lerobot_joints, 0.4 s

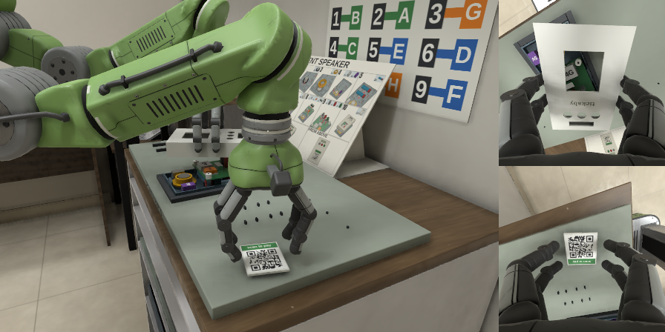R joints 22 -18 64 63 124 142 -65, 449 -348 917, 0 0 -100, -98 22 0, 66, tips 18 -41 147, 18 41 147, -18 41 147, -18 -41 147. L joints -28 1 53 64 104 165 19, 478 -11 971, 0 1 -100, 39 92 1, 104, tips 19 61 147, 18 -59 147, -18 -59 147, -18 61 147. Torso joints 761. Base. Camera 272 -703 1184, 37 85 -36, 92 -40 1
{"right_j1.pos": 22.2, "right_j2.pos": -17.6, "right_j3.pos": 64.4, "right_j4.pos": 63.4, "right_j5.pos": 124.4, "right_j6.pos": 142.3, "right_j7.pos": -65.4, "right_grip.pos": 52, "right_thumb_x.pos": 18.5, "right_thumb_y.pos": -41.0, "right_thumb_z.pos": 146.9, "right_index_x.pos": 18.4, "right_index_y.pos": 40.8, "right_index_z.pos": 146.9, "right_middle_x.pos": -18.4, "right_middle_y.pos": 40.7, "right_middle_z.pos": 146.7, "right_ring_x.pos": -18.4, "right_ring_y.pos": -40.7, "right_ring_z.pos": 146.8, "left_j1.pos": -28.0, "left_j2.pos": 1.2, "left_j3.pos": 53.4, "left_j4.pos": 63.6, "left_j5.pos": 104.2, "left_j6.pos": 165.1, "left_j7.pos": 19.2, "left_grip.pos": 83, "left_thumb_x.pos": 18.5, "left_thumb_y.pos": 61.2, "left_thumb_z.pos": 147.2, "left_index_x.pos": 18.4, "left_index_y.pos": -58.9, "left_index_z.pos": 147.2, "left_middle_x.pos": -18.4, "left_middle_y.pos": -59.0, "left_middle_z.pos": 147.0, "left_ring_x.pos": -18.4, "left_ring_y.pos": 61.0, "left_ring_z.pos": 146.9, "t1.pos": 760.8, "forward.pos": 0.0, "left.pos": 0.0, "turn_left.pos": 0.0}

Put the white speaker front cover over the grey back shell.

{"right_j1.pos": 22.2, "right_j2.pos": -17.5, "right_j3.pos": 64.4, "right_j4.pos": 63.4, "right_j5.pos": 124.4, "right_j6.pos": 142.3, "right_j7.pos": -65.4, "right_grip.pos": 52, "right_thumb_x.pos": 18.5, "right_thumb_y.pos": -41.5, "right_thumb_z.pos": 146.9, "right_index_x.pos": 18.4, "right_index_y.pos": 41.2, "right_index_z.pos": 146.9, "right_middle_x.pos": -18.4, "right_middle_y.pos": 41.5, "right_middle_z.pos": 147.0, "right_ring_x.pos": -18.4, "right_ring_y.pos": -41.1, "right_ring_z.pos": 146.8, "left_j1.pos": -32.6, "left_j2.pos": 2.2, "left_j3.pos": 51.3, "left_j4.pos": 64.7, "left_j5.pos": 104.4, "left_j6.pos": 165.3, "left_j7.pos": 46.2, "left_grip.pos": 71, "left_thumb_x.pos": 18.5, "left_thumb_y.pos": 41.4, "left_thumb_z.pos": 148.7, "left_index_x.pos": 18.4, "left_index_y.pos": -28.7, "left_index_z.pos": 147.4, "left_middle_x.pos": -18.4, "left_middle_y.pos": -27.8, "left_middle_z.pos": 147.2, "left_ring_x.pos": -18.4, "left_ring_y.pos": 29.1, "left_ring_z.pos": 147.6, "t1.pos": 760.8, "forward.pos": 0.1, "left.pos": 0.1, "turn_left.pos": 0.0}
